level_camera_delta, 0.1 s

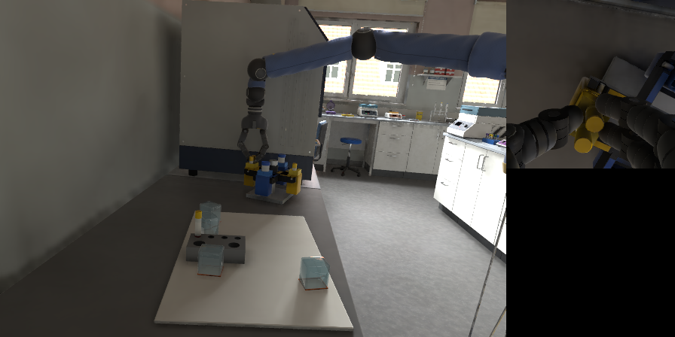R 20 304 1487, 2 100 0, 100 -2 -1, 13, tips 0 -19 177, 15 14 177, -15 19 179. Base. Camera 463, 2 24 97, 100 -7 0

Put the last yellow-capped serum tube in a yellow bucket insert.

R500500500500500500508t500496500i500506501m500502500 B500500500
